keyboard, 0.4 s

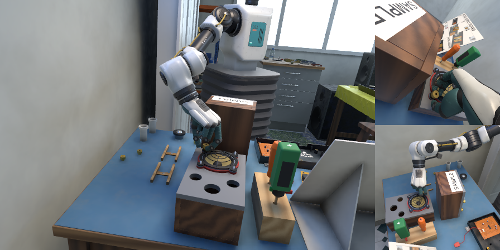R 72 321 672, -1 100 0, 90 1 -44, 17, tips 12 30 124, 25 64 125, 6 61 123, -10 43 56, -22 42 51. Base. Camera 456, 2 36 93, 100 -7 0

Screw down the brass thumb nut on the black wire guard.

> d2 s1 q10 z2 middle 0 3 1
